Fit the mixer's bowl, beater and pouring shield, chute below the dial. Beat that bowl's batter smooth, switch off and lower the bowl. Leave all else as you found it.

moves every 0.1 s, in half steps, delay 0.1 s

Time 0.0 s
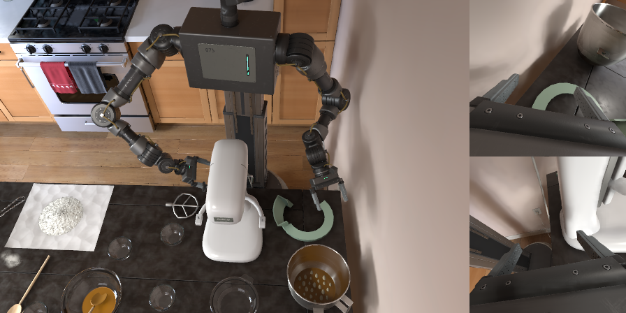C552 R448862502583556504500508400110e349783529 L574862458527558423405501468110e589817567

hold
L497500513
L495500532
L493500560
L492498584
L488500603
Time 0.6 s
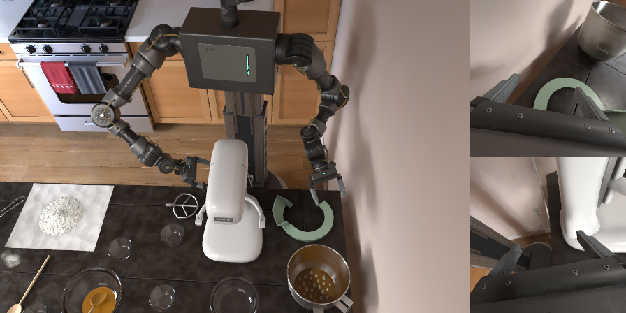C552 R448862502583556504500508400110e349783529 L572862471526559423405501468110e589815576

L488500608
L487500607
L487500607
L488500605
L487502604
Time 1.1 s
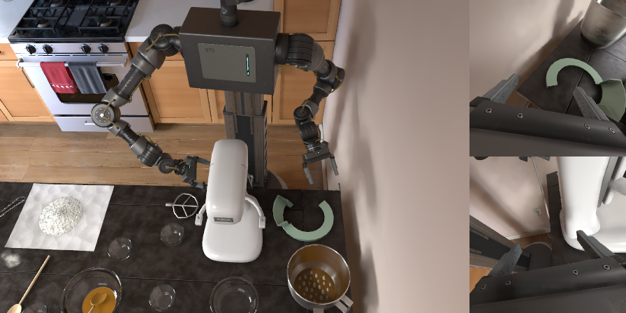C552 R448862502583556504500508400110e349783529 L569862496526558423405501468110e586805598

L490502589
L492500566
L496500537
L499500514
hold
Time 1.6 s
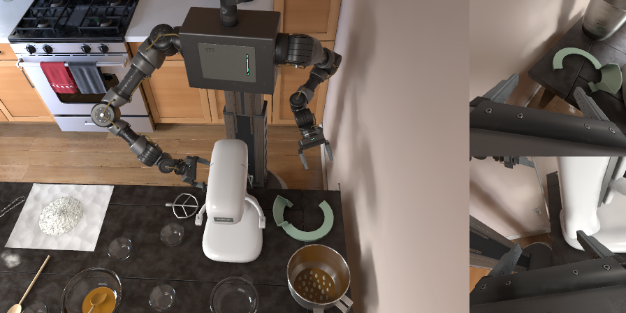C552 R448862503583556504500508400110e349783529 L568862510527558423405501468110e585798609

L500500500
hold
B499500501
B493500506
B481500516
B468499528
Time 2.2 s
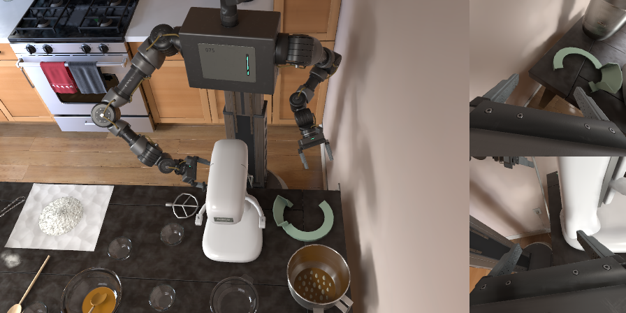C552 R449862503583556505500509400110e351783530 L568862512527559424406501467110e585798613

B456498538
L505498512 B447498546
R502498506 B439497550
B433497556
R500500500 B431496559
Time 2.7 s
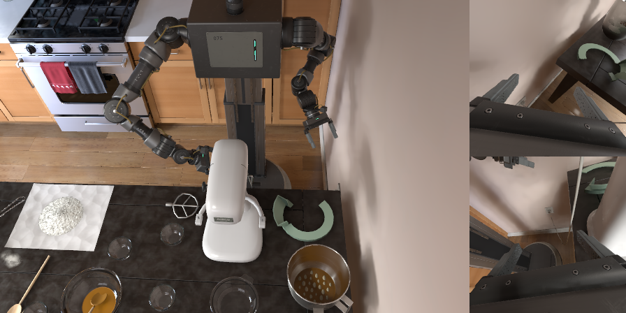C552 R465862525581556518516508402110e365784536 L582862552539558429412501453110e582798657

B432496558
B435497555
B439497549
B449498543
B459498536
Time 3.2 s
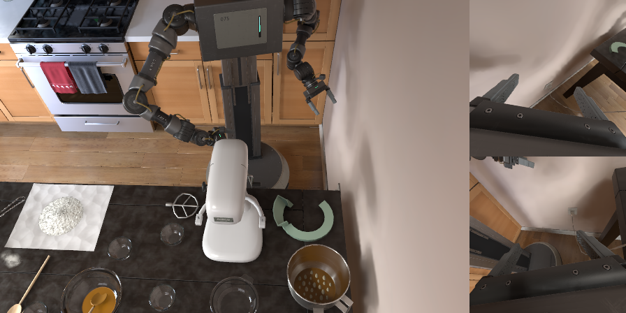C552 R480862556576556533534508406110e380784546 L590862605552558437423501437110e570798706

B471499524
R499502493 L499502493 B484499513
L501502492 B495500501
B499500493
L501500494 B500500485
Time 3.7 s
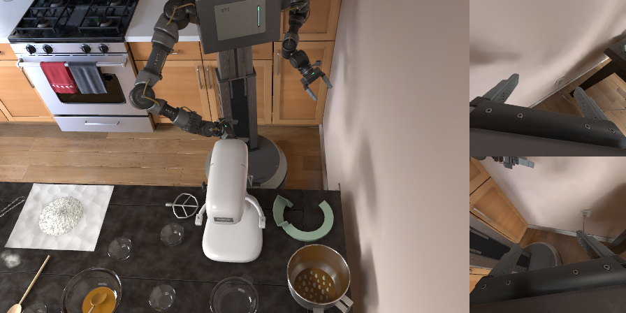C552 R483862566574556537540508409110e382784550 L590862621555558440426501433110e566798717

B499500476
R497498505 L498498504 B498500467
B497500459
L499500498 B497500451
B497500444
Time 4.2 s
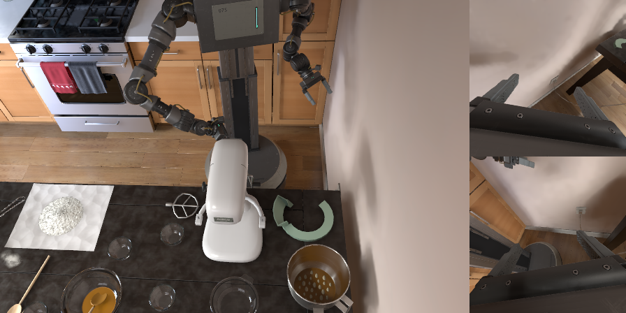C552 R472862567578556528528508404110e370783564 L585862609547558434418501442110e573798708

B496500438
B496500432
B495500426
B495500422
B495500417
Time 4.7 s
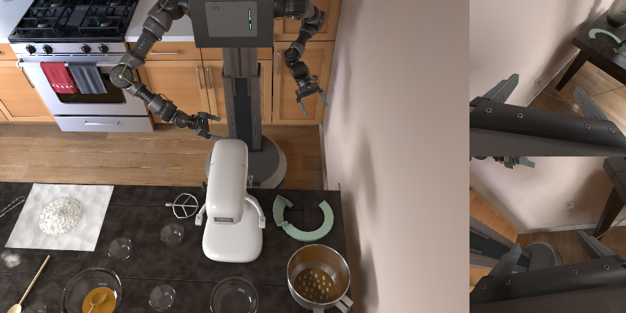C552 R454862573582556510507508401110e352783596 L573862589532558425408501461110e584798686

L499500498 B495500415
R499500498 B495500414
B494500411
B494500411
B494500411
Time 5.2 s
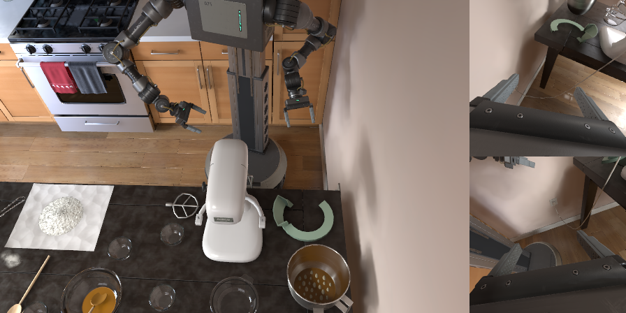C552 R431862588582556485477508403110e341783641 L550862567508558419400501491110e589799656

B495500413
B495500415
R500500500 B495500418
B495500421
B495500425
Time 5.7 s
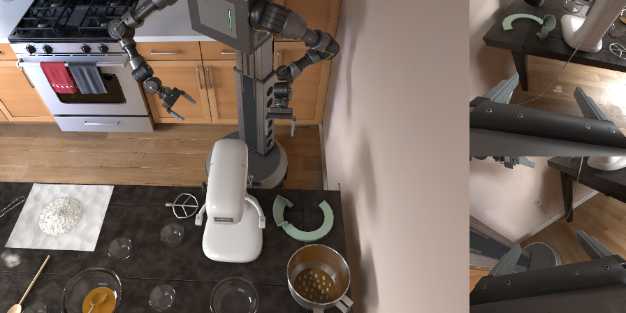C552 R415862609574556461449508414110e344783686 L521862554484558420402501521110e585799628

B496500432
R502500499 B496500438
L502500499 B496500445
B496500452
L503500500 B498500460
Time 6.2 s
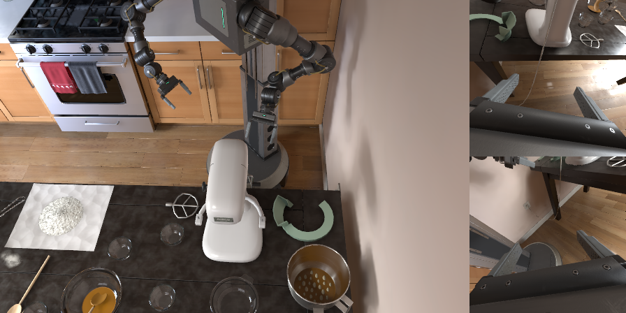C552 R407862627563556446431508428110e354783716 L499862550466558426409501542110e578799608

B498500468
B498500477
R500500497 L500500500 B499500486
L503500500
B504500504
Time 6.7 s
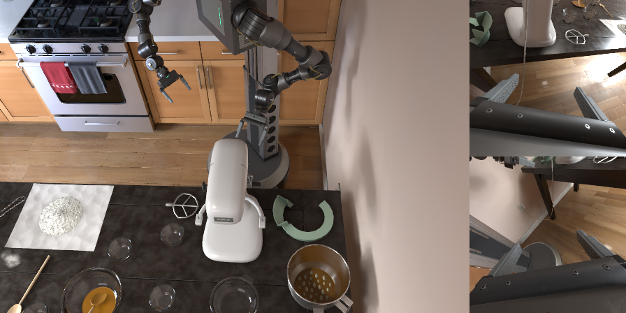C552 R405862635558556440425508435110e359783726 L489862550460558429413501550110e574798602

B510500514
B518500526
B526501537
R496502495 L497502497 B534501548
B541502556
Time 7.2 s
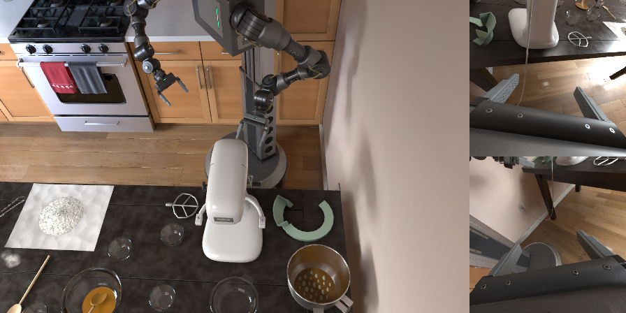C552 R400862625562556445430508429110e345784709 L491862546465558427410501544110e571798605

B546502562
R500500497 L502500499 B551503571
B556504576
B560505582
B563505585
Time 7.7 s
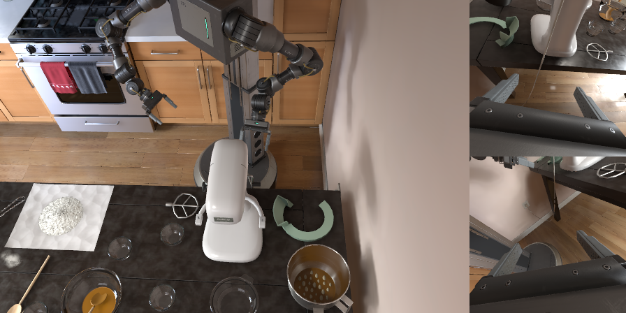C552 R390862591573556460448508415110e317784658 L497862536483558421402501522110e561798611

L500502497 B565506587
B566506587
B567506587
B564506583
B562505580
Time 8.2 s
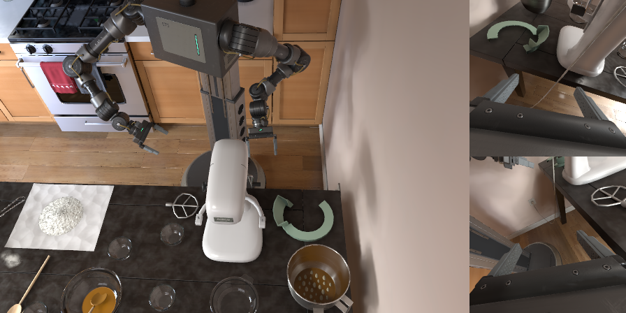C552 R389862544582556485476508403110e299784585 L508862524508558419400501491110e546798616

B559505576
B556505571
B551504566
B545503556
B539503548
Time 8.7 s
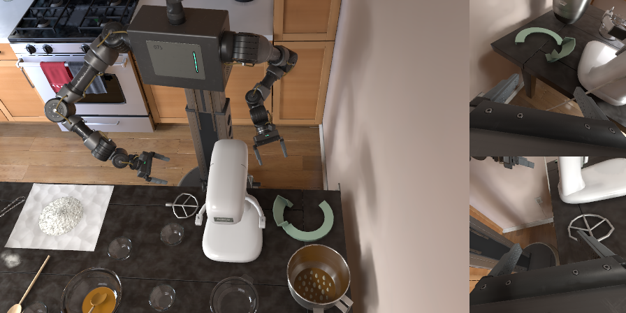C552 R400862506583556507502508400110e302784525 L520862517529559424406501465110e533798616

L500498503 B533502542
B525502531
B517502520
R498498504 B509501512
L498500501
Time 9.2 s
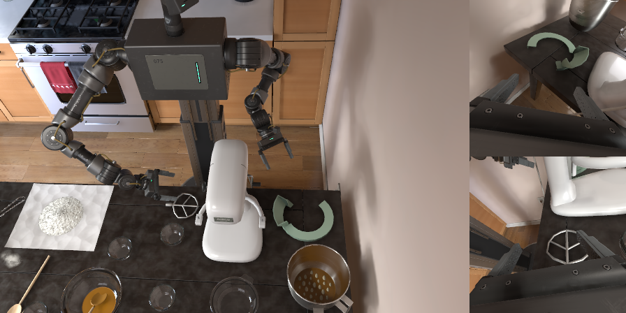C552 R409862489581556517514509401110e307784500 L526862514538559428411501454110e528798614

hold
hold
R500500500
L502500499
hold
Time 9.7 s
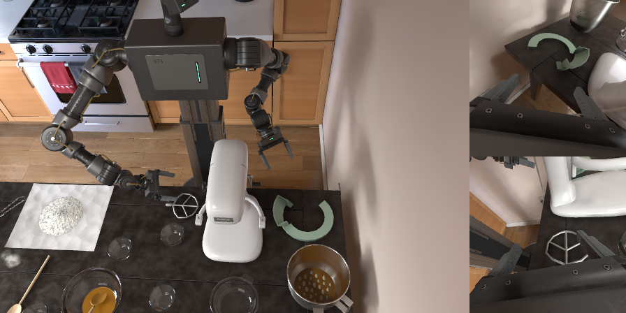C552 R408862489581556517514508401110e307783500 L526862515538558428411501454110e528798614

hold
hold
hold
hold
R496506498499502506460 L506490482499502506497 B500500500
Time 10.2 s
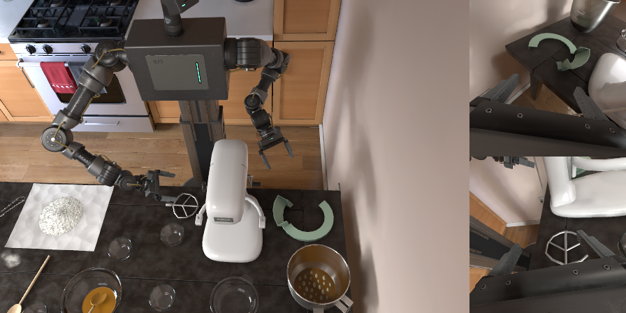C552 R408862489581556517515508401110e307783500 L526862515538558428411501454110e528798615

R492510496499504514460 L511478463497502513491
R485518494497506525460 L521462437496504521500
R482526491498508535460 L527452419496506527493
R476534489497510544463 L529446409496508529500
R471536487495512551500 L529444406497506531494
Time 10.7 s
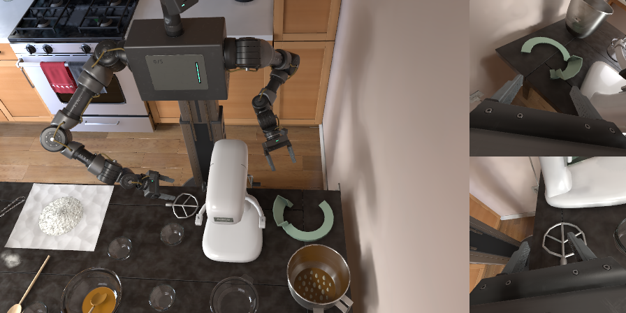C552 R404867488567574511507509401067e309781497 L531853499524562425411483458094e548795603

R469536487493512555500 L529442406497506531500
R466536487492512553500 L528442408497506531493
R467532488492512548500 L528446405496504529500
R470526488492510540500 L530452401497502525494
R478518492493508529500 L529462399502498519500
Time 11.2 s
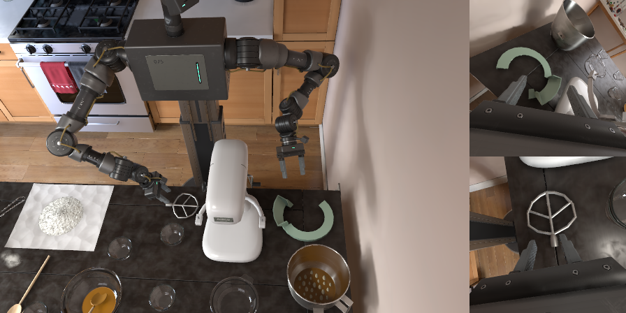C552 R397875484531595500494502400046e320779487 L538839475505563423416460462075e580771569

R485512497495504519500 L529470396506494513494
R492506499498502510500 L530480395508488506500
L533490398511484501494e489532436
L533500401515480493500e467586444
L531508408518478488495e446618431
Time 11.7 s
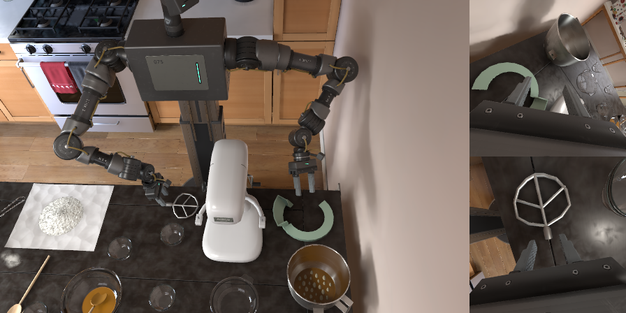C552 R394877484523597497491499400046e323780485 L545835451509568427422459452063e582771547

L526514406520476484500e432614401
L527518403520474484495e423592377
L526518399520474481500e415570365
L524520403522476479495
L524518406522476479500
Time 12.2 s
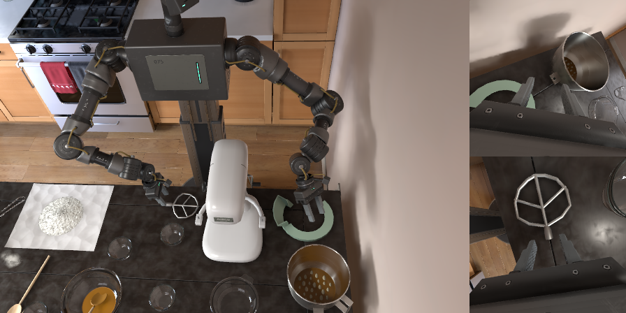C552 R395877484523597498492500400046e323780485 L554839424536576446432482429048e563792518

L525518410520476481500
L522514425517478483500
R500500500 L515510446513484487500
L509506470506492492500
L504502492503498497497
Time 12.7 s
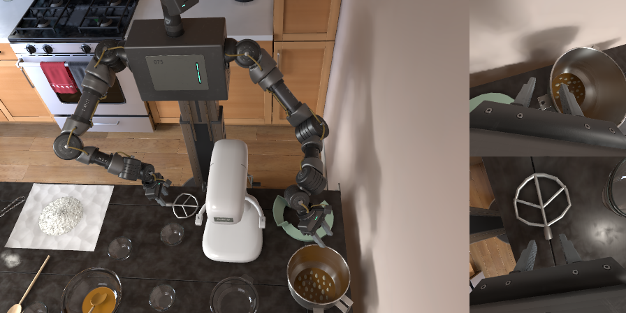C552 R394877484523597498492500400046e323780485 L558842407552577463443499418048e550790495

L503500503500500500497
L503500503500500500497
hold
hold
hold
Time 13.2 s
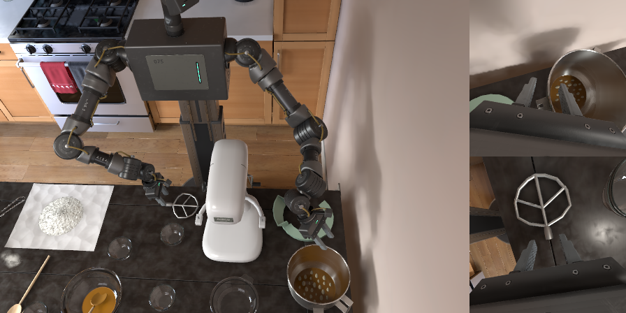C552 R395877484523597498492500400046e324780485 L559842407553577464443500418045e549790495

hold
hold
hold
L505516493
L511532488
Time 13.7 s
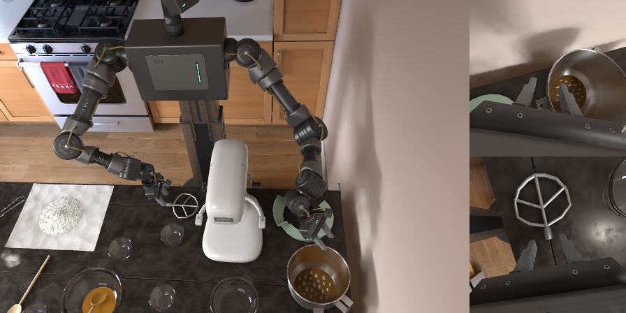C552 R395877484523597498492500400046e323780485 L559843407553577464443500418045e549790495

L517542483500502500500
L520544484
L520540486
L515532490
L511528491
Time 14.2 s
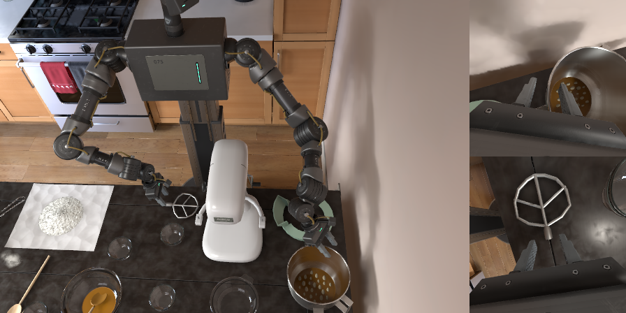C552 R395877484523597498492500400046e323780485 L563853403553577464443500418045e549788493

L511524491
L508514494
hold
hold
L498500501499500498460
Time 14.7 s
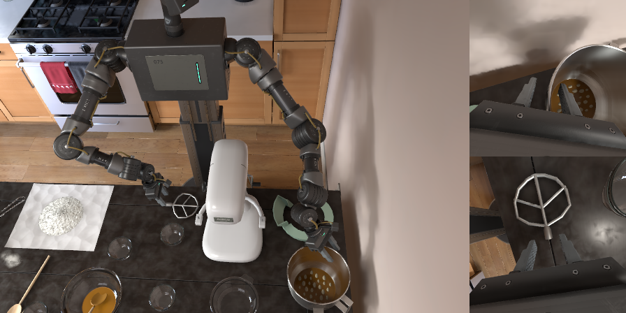C552 R395877484523597498492500400046e323780485 L565857401553577463443500418045e547788491

L498500501499500498460
L500500500500500500460
L500500500500500500460
L500500500500500500472
hold
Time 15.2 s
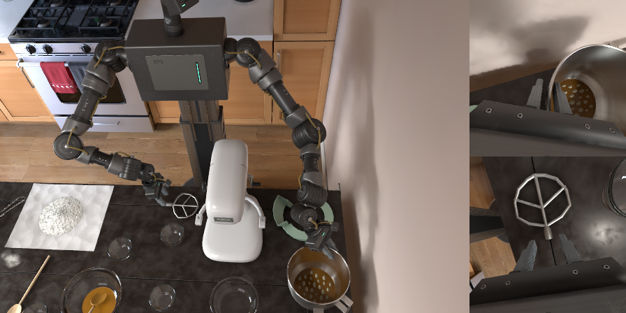C552 R395877484523597498492500400046e323780485 L565857401553576463443500418006e547788491

hold
hold
hold
hold
L503492503497498503500
L501482502494494508500
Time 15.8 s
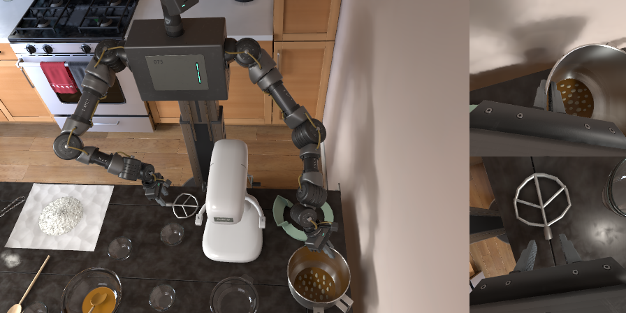C552 R394877484523597498492500400046e323780485 L564857401552577462443498418006e548788492

L500470500487490513500
L497460497483490514500
L487450490481498515500
L477438485483508514500
L468434480488522510500
